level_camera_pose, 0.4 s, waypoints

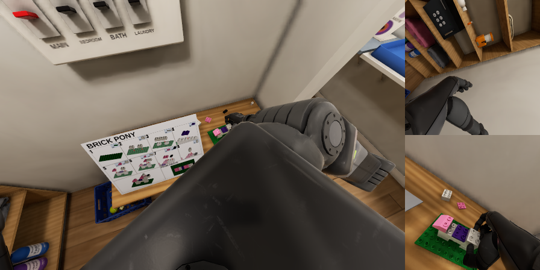R 150 653 391, -16 99 -5, -39 -2 92, 17, tips 17 24 107, 18 67 107, 7 45 63, -10 43 55, -22 42 51. L -634 309 79, -52 -13 84, 81 -40 44, 96, tips 15 12 123, 21 -106 124, 4 -106 125, -13 -107 122, -28 -104 102. Base. Head -44 62. Camera 1437, 0 88 47, 100 0 0
R538663348484599495461498592017t500500500i500500500m500500500r500500500l500500500 L342577270448487584581460544096t500500500i500500500m500500500r500500500l500500500 B500500500 E500500

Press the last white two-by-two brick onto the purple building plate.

R538662348484599495461498592026t499493500i499508500m500499504r500498504l501498502 E501500
